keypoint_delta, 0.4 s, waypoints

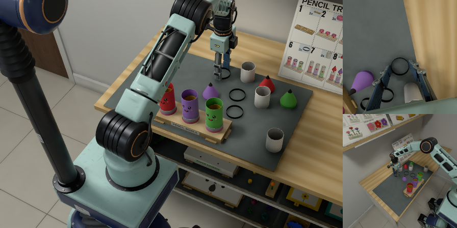R 102 1159 1248, 0 100 0, 49 1 87, 58. Base. Camera 1189, -6 74 67, 100 8 0

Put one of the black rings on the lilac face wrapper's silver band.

R494432488502500503497500495
